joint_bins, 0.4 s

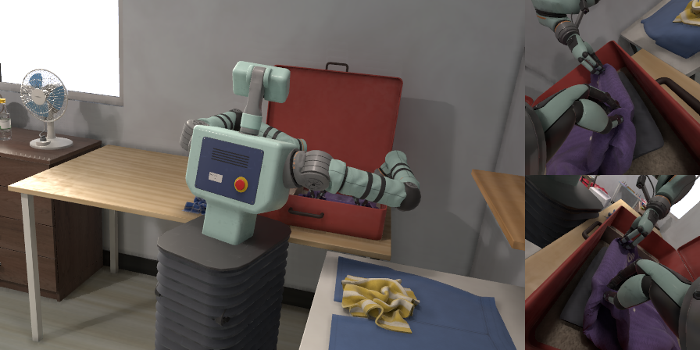R joints 53 68 -33 92 148 -111 -26, 466 -284 104, -17 -5 -98, -12 99 -3, 2, tips 12 36 102, 15 50 105, 4 51 105. L joints 100 34 -86 106 89 -50 53, 414 -110 104, -16 -5 -98, -44 90 3, 1, tips 16 -36 103, 23 -49 105, 4 -51 105. Torso joints 185. Base. Camera -1223 -791 748, 83 47 -31, 51 -86 8

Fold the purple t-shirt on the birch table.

137 127 127 123 131 125 132 0 128 128 128 128 128 128 128 128 128 134 132 130 125 139 124 121 0 128 128 128 128 128 128 128 128 128 128 128 128 128
